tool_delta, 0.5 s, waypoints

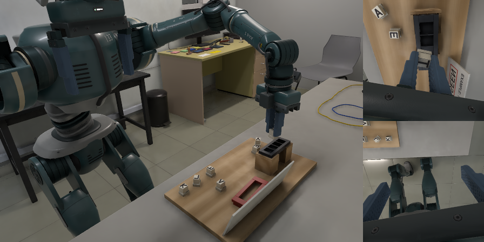R -145 112 433, 0 100 0, -59 0 -81, 110. L 231 343 623, 0 100 -1, 44 0 -90, 17. Base. Camera 1266, -3 43 90, 100 7 0

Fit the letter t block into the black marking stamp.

R500500500 L516502508500500467483 B500500500
